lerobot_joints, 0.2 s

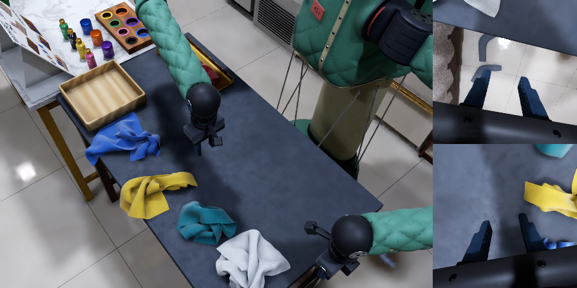R joints 96 17 -100 103 -87 81 -11, 680 132 131, 0 0 -100, 99 13 0, 41. L joints 106 89 -112 115 87 -84 -57, 590 602 105, 0 0 -100, -99 -12 0, 42. Torso joints 625. Base. Camera 1007 739 1104, -30 -50 -81, -86 51 0
{"right_j1.pos": 95.7, "right_j2.pos": 16.9, "right_j3.pos": -99.6, "right_j4.pos": 103.4, "right_j5.pos": -87.1, "right_j6.pos": 80.8, "right_j7.pos": -11.3, "right_grip.pos": 37, "left_j1.pos": 106.0, "left_j2.pos": 88.7, "left_j3.pos": -112.2, "left_j4.pos": 115.0, "left_j5.pos": 87.3, "left_j6.pos": -83.9, "left_j7.pos": -56.6, "left_grip.pos": 38, "t1.pos": 625.5, "forward.pos": 0.0, "left.pos": 0.0, "turn_left.pos": 0.0}

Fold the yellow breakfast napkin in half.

{"right_j1.pos": 95.8, "right_j2.pos": 17.2, "right_j3.pos": -99.5, "right_j4.pos": 103.7, "right_j5.pos": -87.1, "right_j6.pos": 80.7, "right_j7.pos": -11.2, "right_grip.pos": 37, "left_j1.pos": 106.1, "left_j2.pos": 88.7, "left_j3.pos": -112.1, "left_j4.pos": 115.3, "left_j5.pos": 87.2, "left_j6.pos": -84.0, "left_j7.pos": -56.3, "left_grip.pos": 38, "t1.pos": 625.5, "forward.pos": 10.8, "left.pos": 21.5, "turn_left.pos": 0.0}
